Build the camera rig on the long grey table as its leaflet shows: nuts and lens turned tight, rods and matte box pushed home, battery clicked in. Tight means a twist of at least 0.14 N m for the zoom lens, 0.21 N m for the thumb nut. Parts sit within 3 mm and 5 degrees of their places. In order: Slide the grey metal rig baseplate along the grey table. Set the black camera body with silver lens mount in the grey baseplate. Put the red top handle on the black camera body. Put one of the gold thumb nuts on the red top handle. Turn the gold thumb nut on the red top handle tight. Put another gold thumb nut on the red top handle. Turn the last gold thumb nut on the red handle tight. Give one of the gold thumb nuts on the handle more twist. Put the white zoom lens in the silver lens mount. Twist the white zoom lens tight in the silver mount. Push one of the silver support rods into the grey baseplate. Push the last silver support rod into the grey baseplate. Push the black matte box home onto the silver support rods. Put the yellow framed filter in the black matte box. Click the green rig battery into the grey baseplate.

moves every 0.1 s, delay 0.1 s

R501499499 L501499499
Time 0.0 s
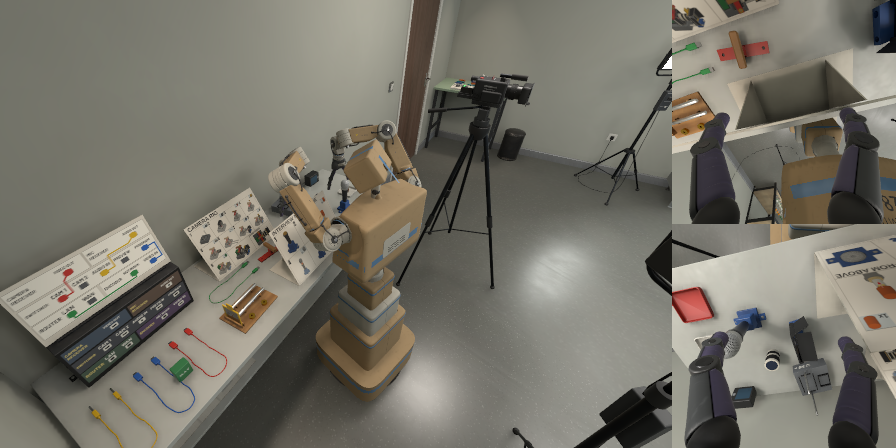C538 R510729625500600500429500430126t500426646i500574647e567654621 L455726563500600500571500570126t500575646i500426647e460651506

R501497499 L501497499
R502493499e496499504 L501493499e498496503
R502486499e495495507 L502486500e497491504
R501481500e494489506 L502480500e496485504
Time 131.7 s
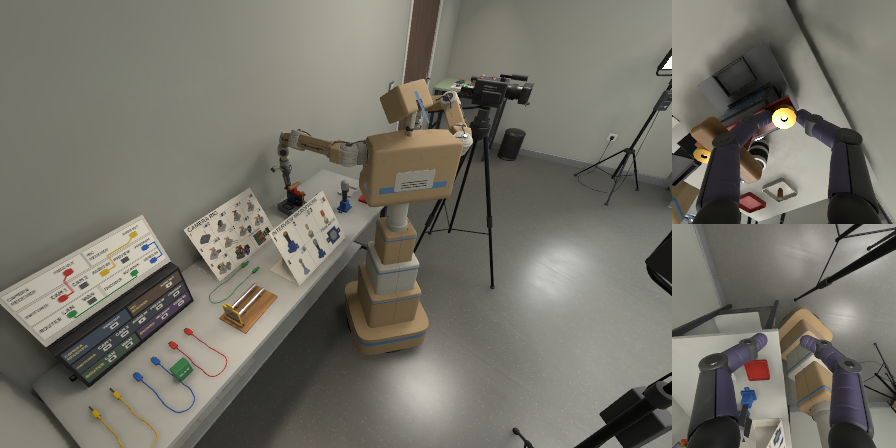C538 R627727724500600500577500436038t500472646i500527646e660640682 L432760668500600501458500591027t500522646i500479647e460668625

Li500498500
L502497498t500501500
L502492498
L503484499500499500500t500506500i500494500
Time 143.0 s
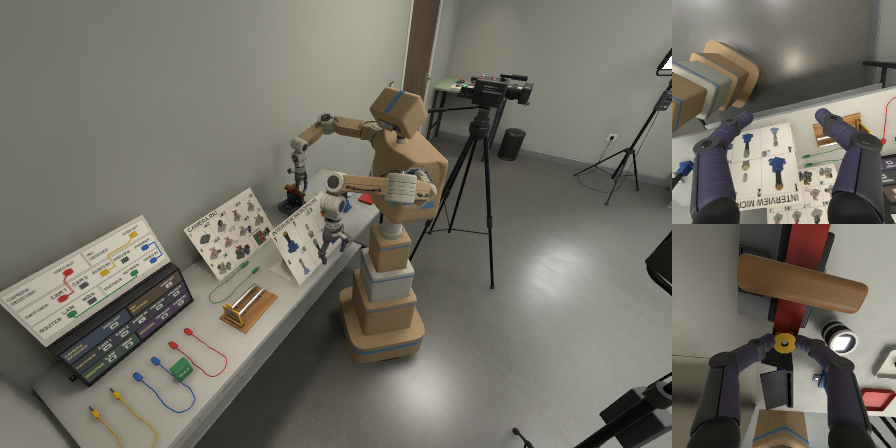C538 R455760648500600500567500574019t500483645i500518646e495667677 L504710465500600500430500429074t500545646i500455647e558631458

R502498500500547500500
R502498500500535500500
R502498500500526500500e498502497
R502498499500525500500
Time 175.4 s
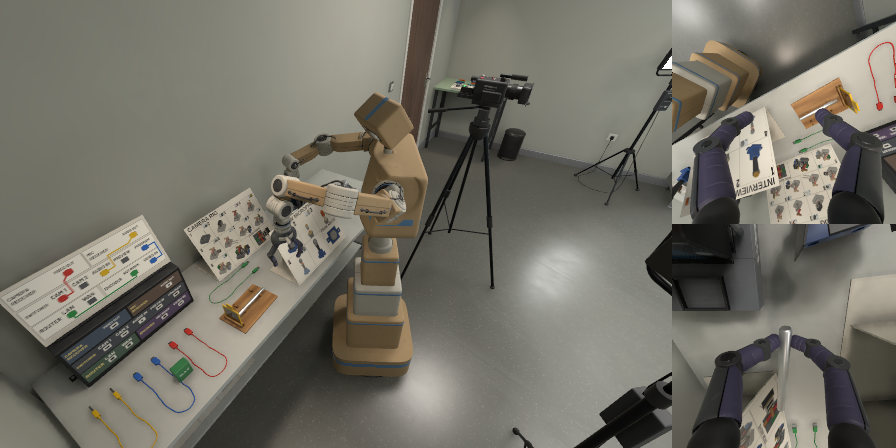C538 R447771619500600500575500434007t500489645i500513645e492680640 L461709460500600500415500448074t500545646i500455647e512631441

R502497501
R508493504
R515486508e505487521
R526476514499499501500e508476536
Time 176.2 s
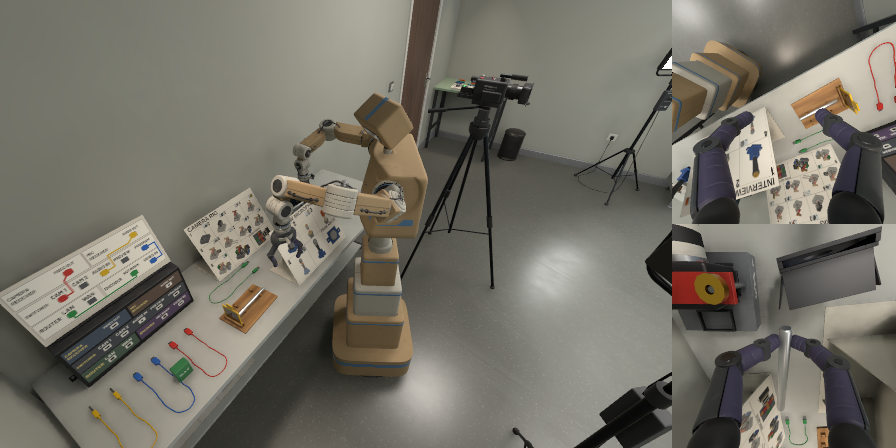C538 R465756629497600499575502434007t500489645i500513645e501665665 L461710460500600500415500448074t500545646i500455647e512631441

R541482542498499499500
R536492548498499499500
R533501552
R529507554499499500500
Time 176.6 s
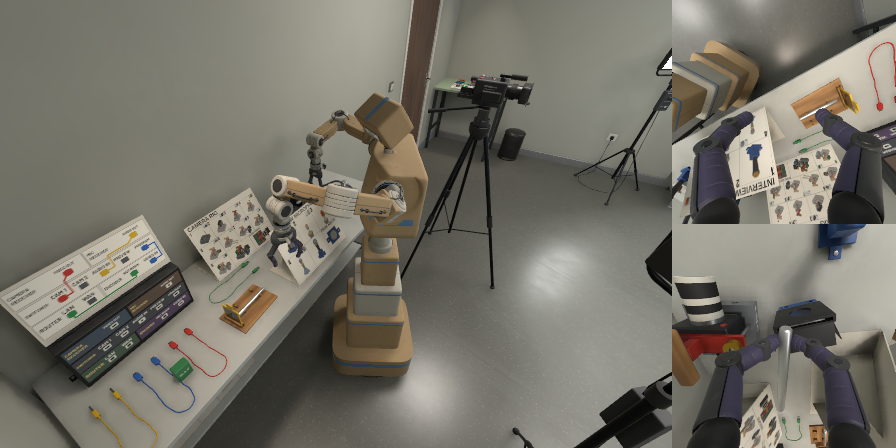C538 R480753648497600497576500435007t500489645i500513645e518663683 L461710460500600500415500448074t500545646i500455647e511631441

R525512554499499501500
R520519553499499501500
R516524553499498501500
R510528551
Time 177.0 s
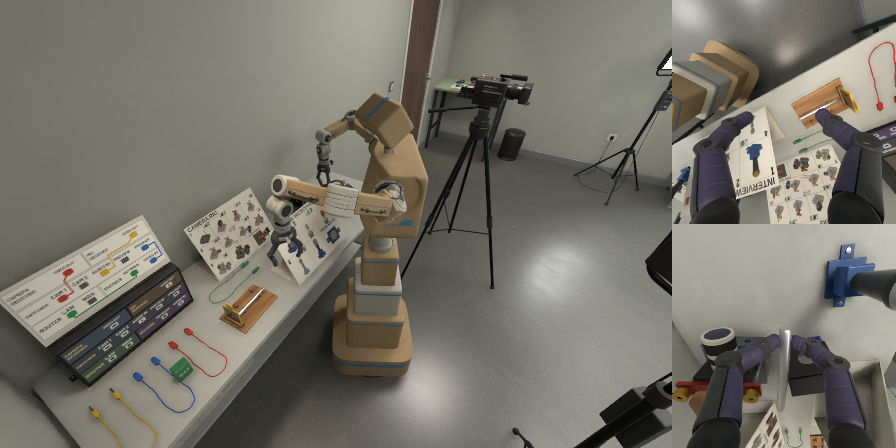C538 R488761670496600495577500437007t500489645i500513645e535667693 L461709460500600500415500448074t500545646i500455647e511631441

R505532549500498501500
R501536548
R497538544
R492539535500499502500
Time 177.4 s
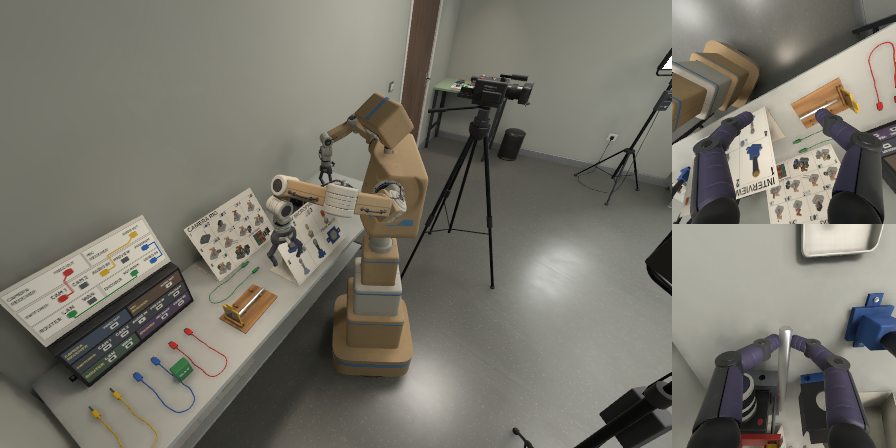C538 R489776690497600494578499438007t500489645i500513645e536673693 L461709460500600500415500448074t500545646i500455647e511631441

R489538526500500502500
R489529514
R491518504
R494508498500501501500
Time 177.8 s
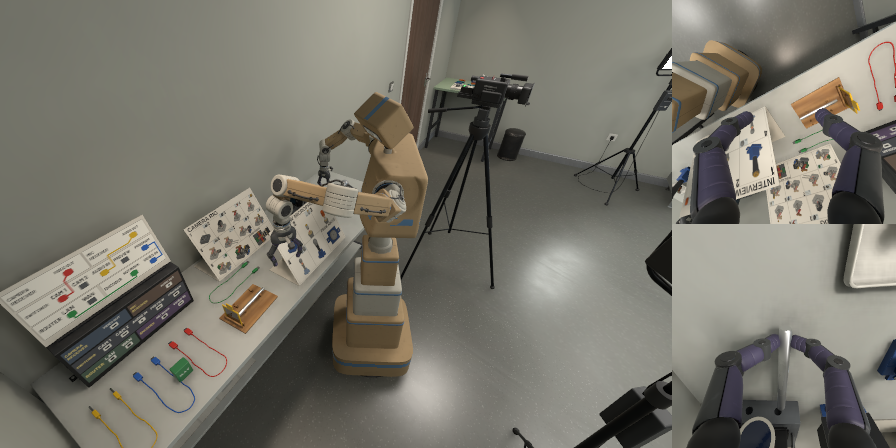C538 R485789698496600493578499438007t500489645i500513645e528681688 L461709460500600500415500448074t500545646i500455647e511631441

hold
hold
Rt500530482i500457468
R500498498500500501500
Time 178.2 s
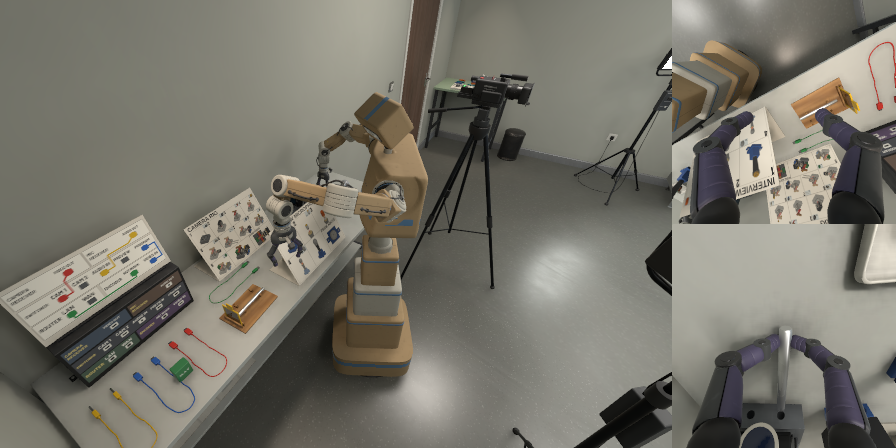C538 R484789697495600493578500437007t500489645i500513645e527682687 L461709460500600500415500448074t500545646i500455647e511631441

hold
hold
R500498497
R498498495
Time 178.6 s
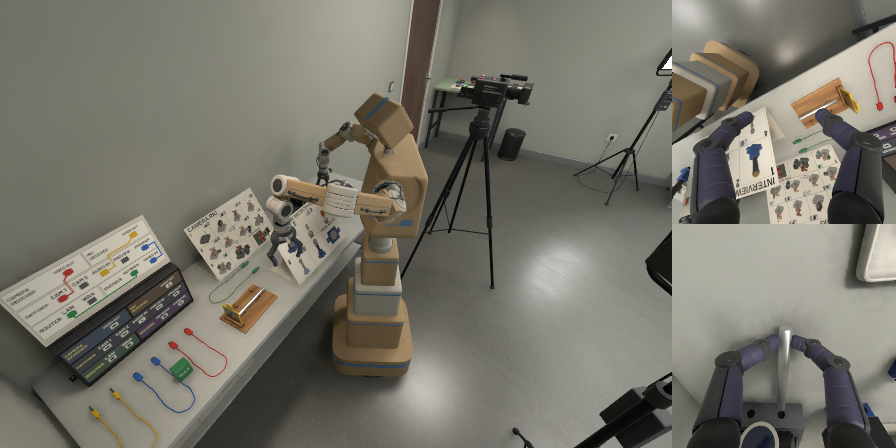C538 R484789697495600493578500437007t500489645i500513645e527682687 L461709460500600500415500448074t500545646i500455647e511631441

R497498493
R497497494
R497497494
R498498494
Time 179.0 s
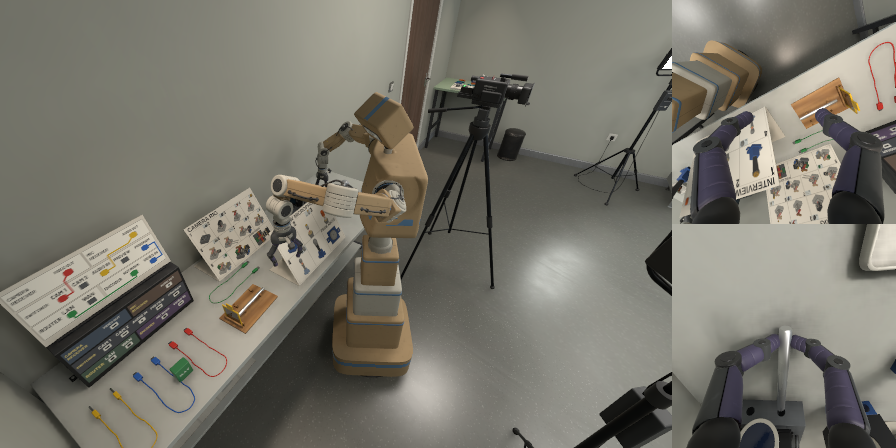C538 R482789695495600493578500437007t500489645i500513645e526682687 L461709460500600500415500448074t500545646i500455647e511631441

R498498494
R498498494
R497498494
R497498495
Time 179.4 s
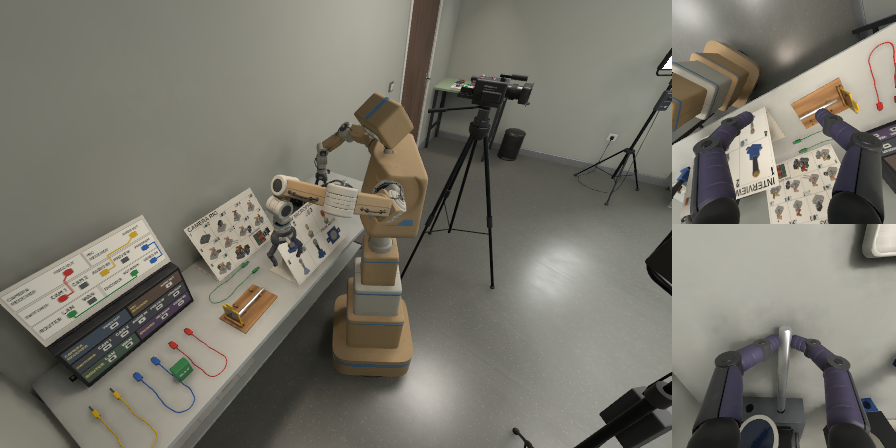C538 R481789693495600493578500437007t500489645i500513645e525682686 L461709460500600500415500448074t500545646i500455647e511631441

R497498495
R498498495
R498498495
R498498496
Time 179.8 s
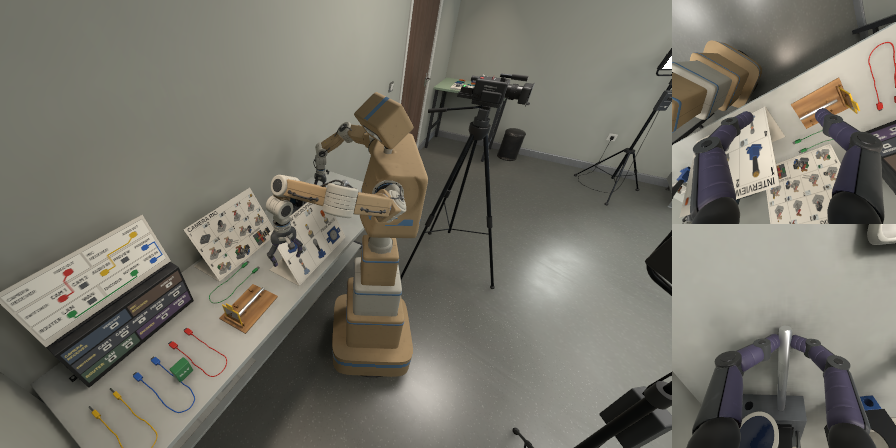C538 R479789691495600493578500437007t500489645i500513645e524682685 L461709460500600500415500448074t500545646i500455647e511631441

R499498497
hold
hold
hold
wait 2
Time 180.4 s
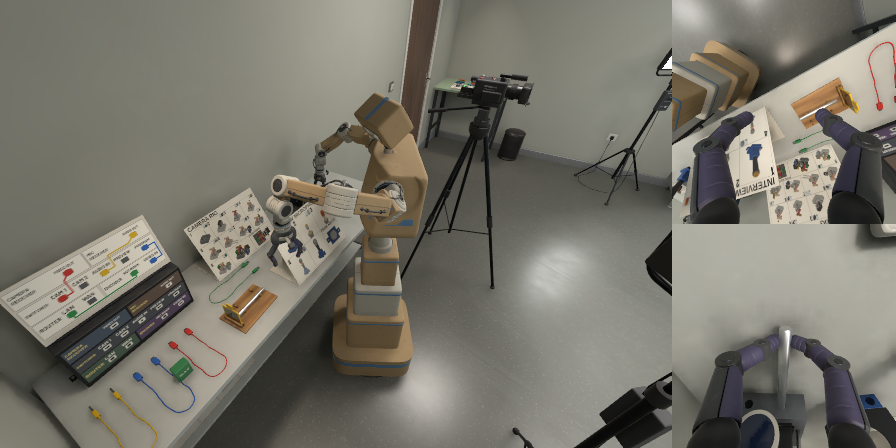C538 R479789691495600493578500437007t500489645i500513645e524682685 L461709460500600500415500448074t500545646i500455647e511631441

hold
R501497499
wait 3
R497498493
R491499486
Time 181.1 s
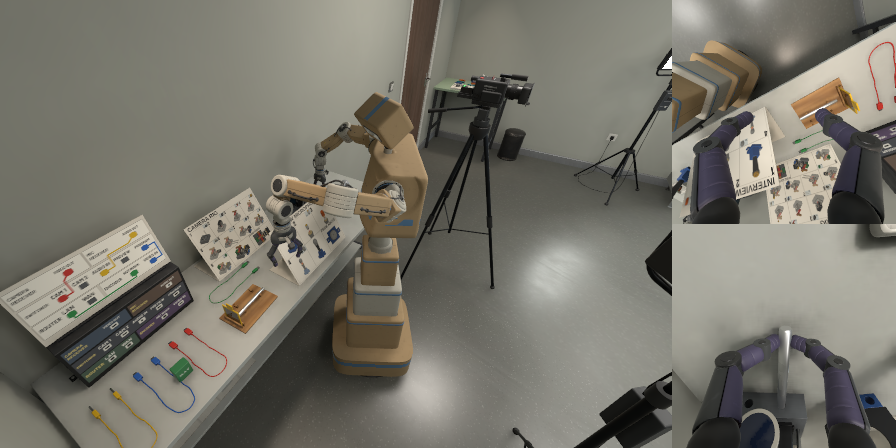C538 R478789690495600493578500437007t500489645i500513645e523682685 L461709460500600500415500448074t500545646i500455647e511631441

R485498479
R483498475501500500500
R483498477
R487498481e484500487
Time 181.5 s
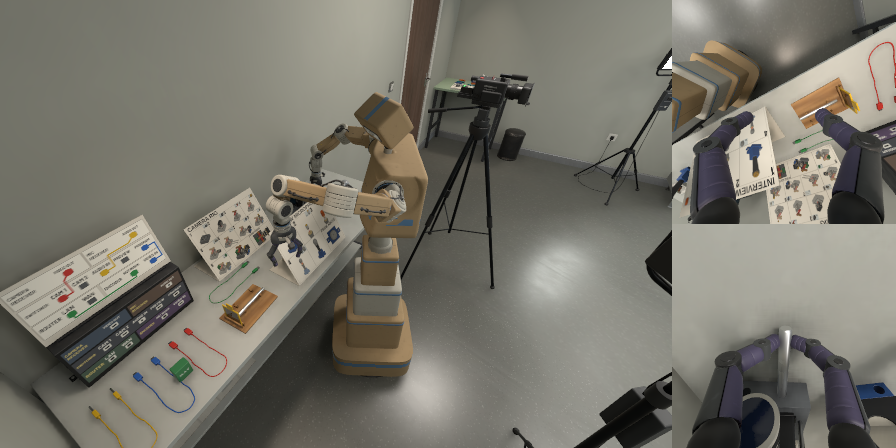C538 R471789681495600494578501437007t500489645i500513645e517683680 L461709460500600500415500448074t500545646i500455647e511631441

R492498488
R496498493
hold
hold
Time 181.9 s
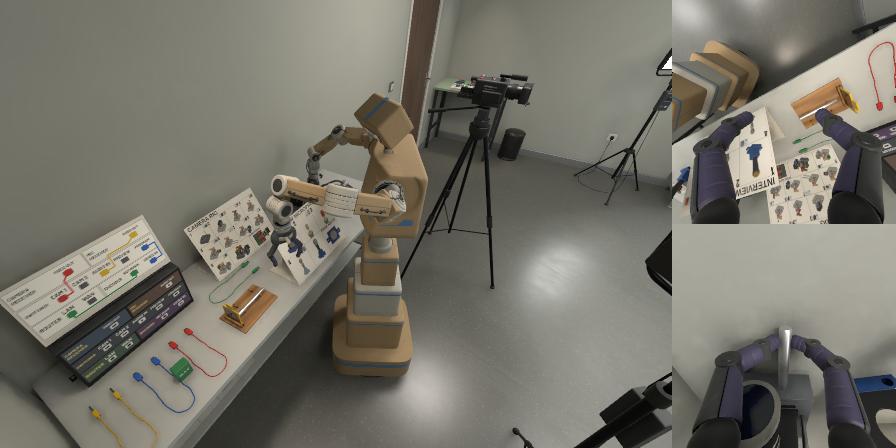C538 R469789679495600495578500437007t500489645i500513645e515683678 L461709460500600500415500448074t500545646i500455647e511631441

hold
hold
R501498498500500500500
hold
hold
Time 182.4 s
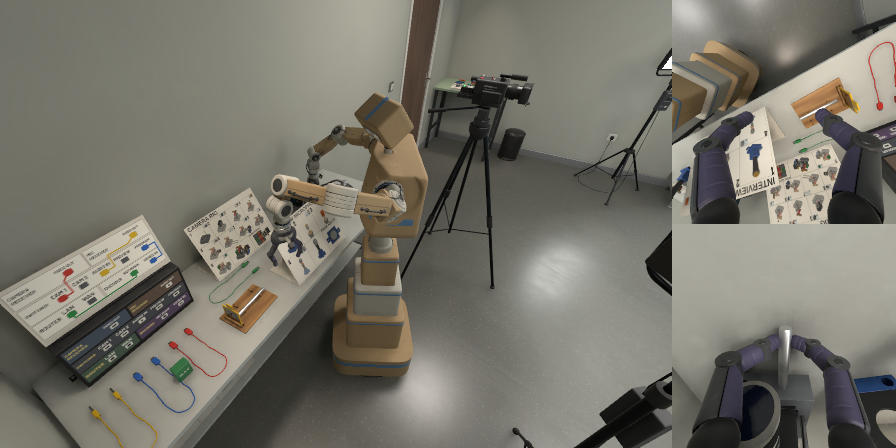C538 R469789679496600495578500437007t500489645i500513645e515683678 L461709460500600500415500448074t500545646i500455647e511631441

hold
R501498499
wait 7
Rt500524487i500463476
Rt500510496i500484493
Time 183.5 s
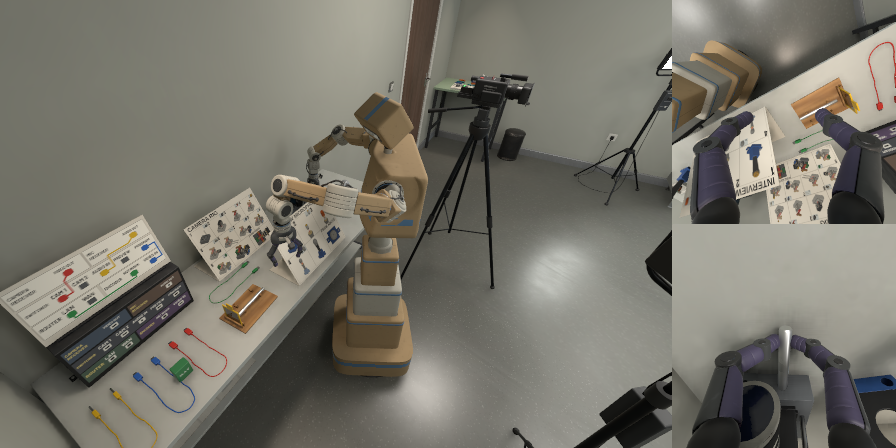C538 R469789679495600495578500437008t500489645i500513645e515683678 L461709460500600500415500448074t500545646i500455647e511631441

Rt500499500i500501500
Rt500497500i500503500
Rt500497500i500503500
hold
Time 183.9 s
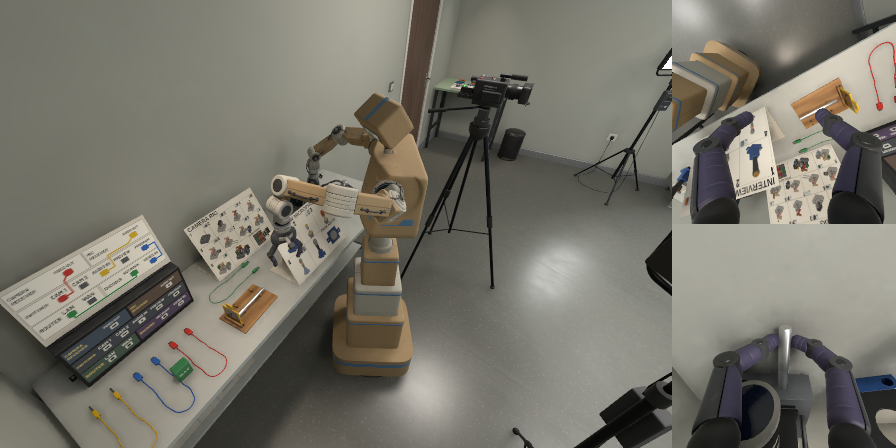C538 R469789678495600494578500437014t500485645i500516646e515683678 L461709460500600500415500448074t500545646i500455647e511631441

hold
Rt500498500
R502498500t500497500i500501500
R501493499i500502501
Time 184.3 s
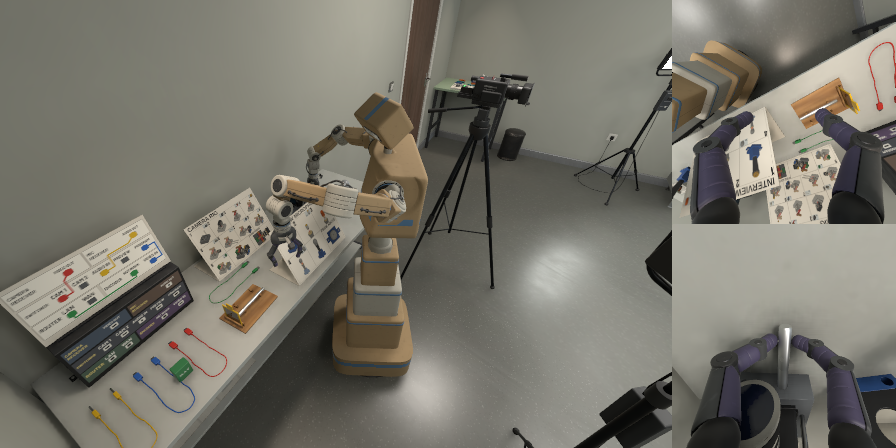C538 R469789678495600495578500437017t500483645i500517646e515683678 L461709460500600500415500448074t500545646i500455647e511631441

R500487498500500501500t500495501i500504501
R501475498499501501500i500504501
R503463499499503500500
R504452496500506499500
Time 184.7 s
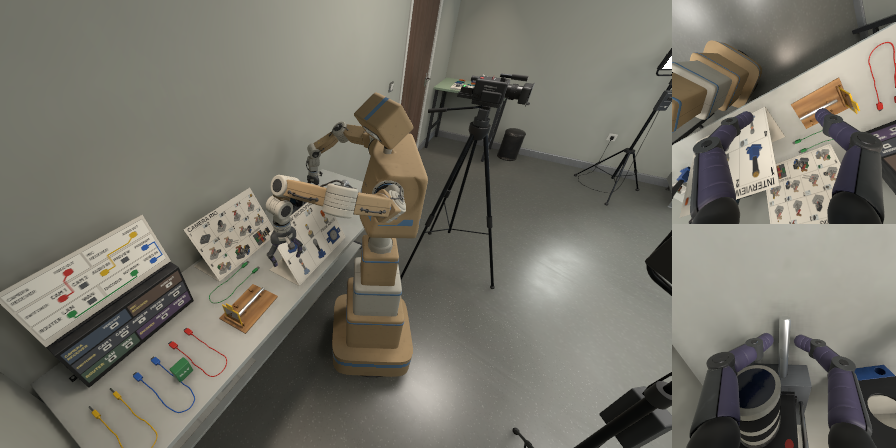C538 R469780678494600494577501436025t500479646i500521647e518677682 L461709460500600500415500448074t500545646i500455647e511631441

R503447490500508498500
R501446481501508498500
R497451472501507498500
R491460462501505498500
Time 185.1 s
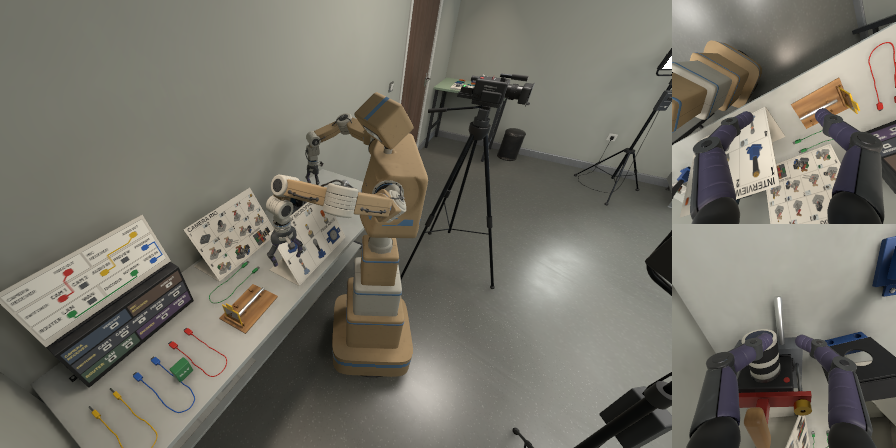C538 R469760671495600496570501428026t500478646i500521647e521668685 L461709460500600500415500448074t500545646i500455647e511631441

R485470454500504498500
R481481449501503498500e466486470
R478489446501503498500e461486460
R477498446501503498500e462493456
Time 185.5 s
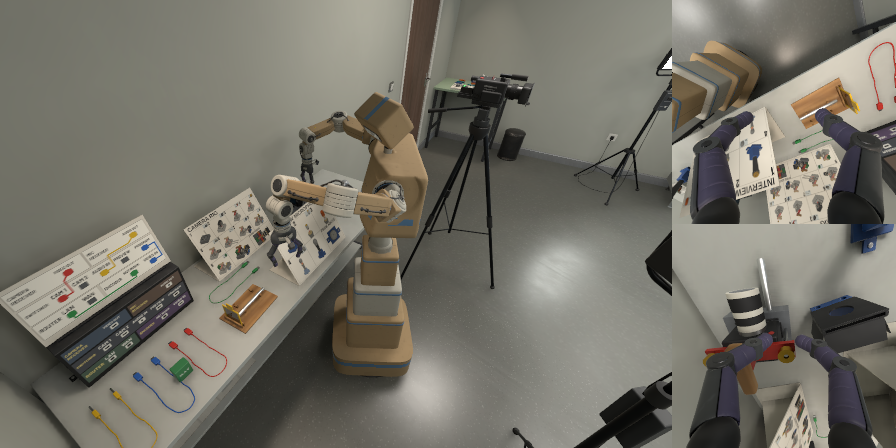C538 R461751652497600497566500425026t500478646i500521647e509662674 L461709460500600500415500448074t500545646i500455647e511631441

R479506448501504498500
R481517450501505499500
R483525452501505500500
R486533458501505500500
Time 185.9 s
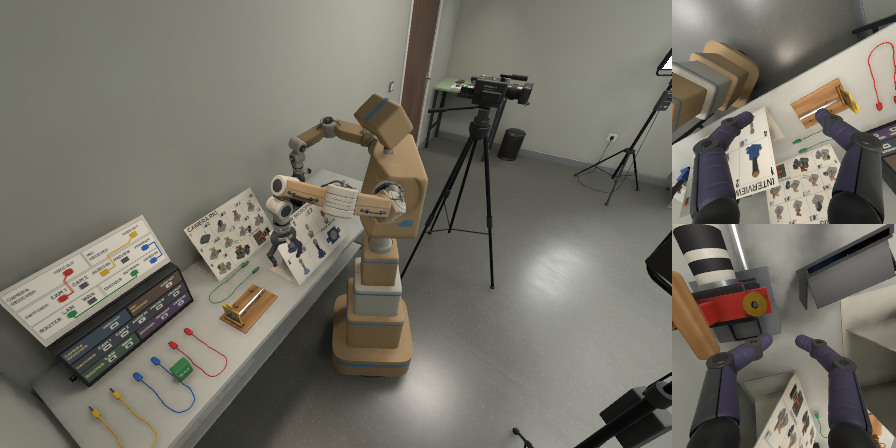C538 R452758631499600499561500421026t500478646i500521647e496666656 L461710460500600500415500448074t500545646i500455647e512631441

R488535464501505500500
R492529473500504500500
R496520483500503500500
R499509493
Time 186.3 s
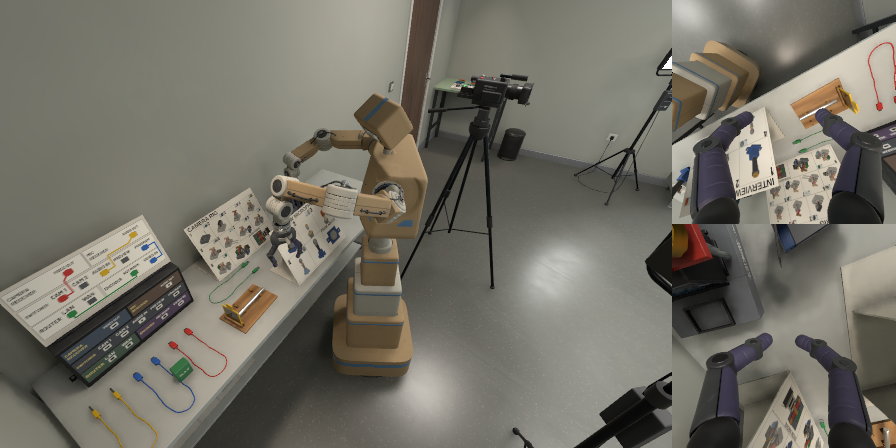C538 R448770619501600500556500417026t500478646i500521647e491675641 L461710459500600500415500448074t500545646i500455647e512631441

R501503498
hold
hold
hold
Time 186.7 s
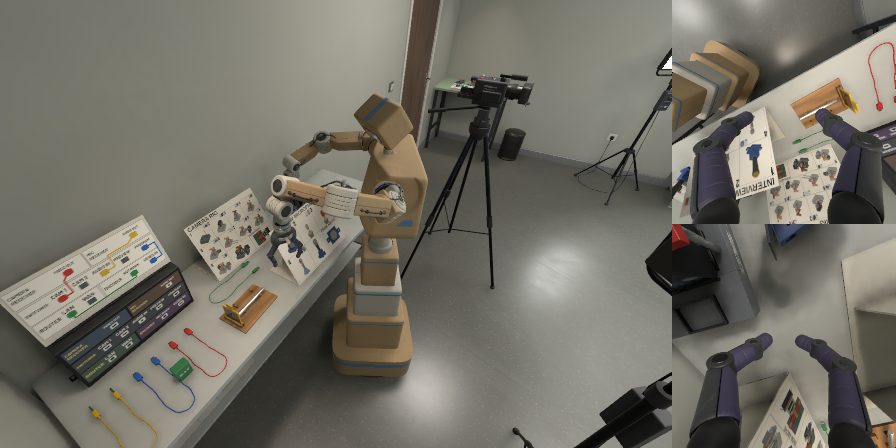C538 R448771618500600500556500417026t500478646i500521647e491676640 L461710459500600500415500448074t500545646i500455647e512631441

hold
R501499502
hold
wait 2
B502502504
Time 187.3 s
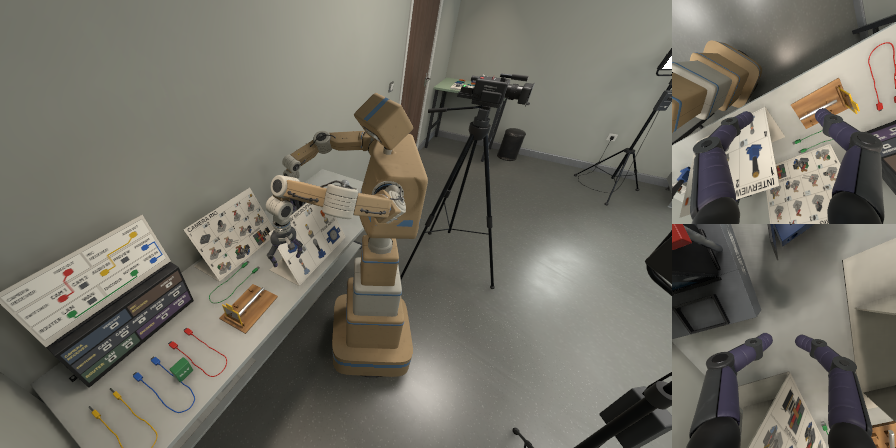C538 R447771619500600500556500417026t500478646i500521647e491676640 L461710459500600500415500448074t500545646i500455647e512631441

B508510516
B517522533
B525532548
B529539558
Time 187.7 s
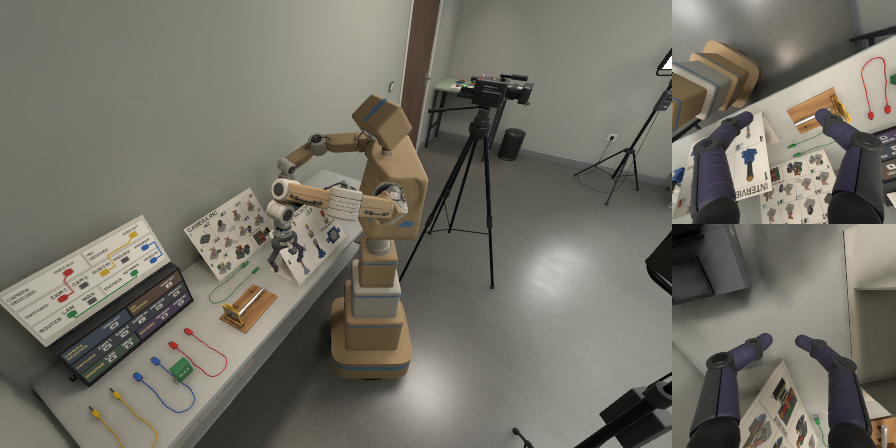C538 R436771602500600500562500422026t500478646i500521647e478676625 L463709445500600499419500441074t500545646i500455647e514631429

B530541562
B527536555
B522529544
B514518527
